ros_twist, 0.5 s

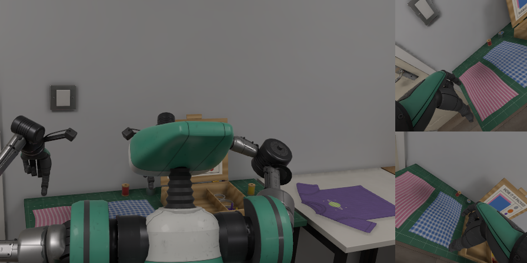R 487 27 961, -1 3 -100, 100 7 -1, 51, tips 15 2 127, 15 91 126, 6 44 75, -10 40 66, -21 39 60. L 459 324 961, -1 -7 -100, -100 -1 1, 52, tips 15 0 125, 15 -91 126, 6 -44 74, -10 -40 66, -21 -39 60. Base. Camera -799 210 1502, 93 -24 -28, -22 -97 8

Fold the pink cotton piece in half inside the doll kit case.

right_twist: {linear: {x: 0.089, y: 0.186, z: -0.108}, angular: {x: 0.10, y: 0.02, z: 0.22}}
right_gripper: {position: 0.045}
right_thumb: {thumb_x: 0.000, thumb_y: 0.005, thumb_z: 0.001}
right_index: {index_x: 0.000, index_y: -0.008, index_z: 0.001}
right_middle: {middle_x: 0.000, middle_y: 0.000, middle_z: -0.002}
right_ring: {ring_x: 0.000, ring_y: 0.000, ring_z: -0.002}
right_little: {little_x: 0.000, little_y: 0.000, little_z: -0.002}
left_twist: {linear: {x: 0.108, y: 0.038, z: -0.122}, angular: {x: -0.26, y: -0.01, z: 0.04}}
left_gripper: {position: 0.042}
left_thumb: {thumb_x: 0.000, thumb_y: -0.002, thumb_z: 0.001}
left_index: {index_x: 0.000, index_y: 0.012, index_z: -0.001}
left_middle: {middle_x: 0.000, middle_y: 0.000, middle_z: -0.002}
left_ring: {ring_x: 0.000, ring_y: 0.000, ring_z: 0.000}
left_little: {little_x: 0.000, little_y: -0.002, little_z: -0.002}
cmd_vel: {linear: {x: 0.000, y: 0.000}, angular: {z: 0.000}}
